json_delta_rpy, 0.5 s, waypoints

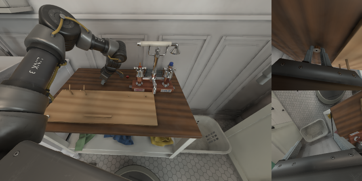R 473 -360 271, 0 0 -100, 0 100 0, 110. L 584 392 26, 3 53 -85, -100 3 -1, 25. Base. Head 16 44. Camera 129 23 459, 69 20 -70, 28 -96 0

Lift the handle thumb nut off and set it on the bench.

{"right": {"position": {"x": 0.0, "y": -0.2, "z": 0.0}}, "left": {"position": {"x": -0.5, "y": -0.2, "z": -7.4}, "grip": 0.09}, "base": {"forward": 0.1, "left": 0.0, "turn_left": 0.0}}
